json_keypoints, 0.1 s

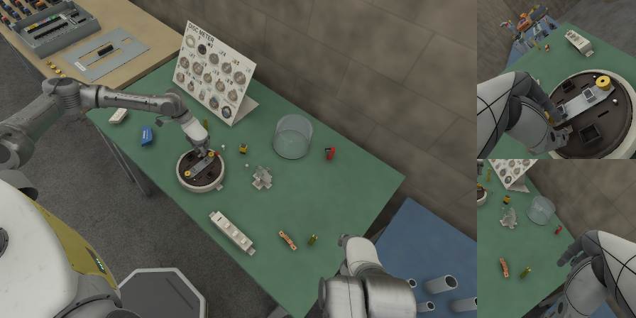R 525 -438 312, 0 0 -100, 87 50 0, 54, tips 11 2 134, 16 99 135, 7 47 80, -11 43 71. L 602 185 71, 1 -6 -100, -5 100 -6, 7, tips 16 -35 134, 17 -67 135, 7 -48 70, -11 -46 62. Base. Camera 229 -372 1044, 39 36 -84, 68 -73 1
{"right": {"points": [525.7, -438.8, 432.2, 493.1, -457.0, 312.3, 557.4, -419.8, 312.2], "thumb": [10.7, 2.4, 133.6], "index": [16.4, 99.2, 135.4], "middle": [6.9, 46.7, 80.2], "ring": [-10.8, 43.4, 70.9]}, "left": {"points": [601.4, 191.5, 191.2, 601.8, 197.9, 70.7, 603.1, 171.2, 72.2], "thumb": [15.9, -34.6, 134.1], "index": [17.5, -67.0, 135.3], "middle": [6.7, -48.1, 70.1], "ring": [-10.6, -46.0, 62.3]}, "base": [0.0, 0.0, 0.000]}

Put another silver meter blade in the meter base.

{"right": {"points": [525.5, -438.7, 432.3, 492.8, -457.0, 312.4, 557.3, -419.7, 312.3], "thumb": [10.7, 2.3, 133.6], "index": [16.4, 99.3, 135.4], "middle": [6.9, 47.1, 80.0], "ring": [-10.8, 43.5, 70.3]}, "left": {"points": [595.0, 177.0, 204.5, 595.3, 183.5, 83.9, 596.6, 156.7, 85.5], "thumb": [16.4, -34.3, 134.2], "index": [18.0, -67.3, 135.5], "middle": [6.7, -47.4, 74.9], "ring": [-10.6, -44.0, 68.3]}, "base": [0.1, -0.1, 0.000]}
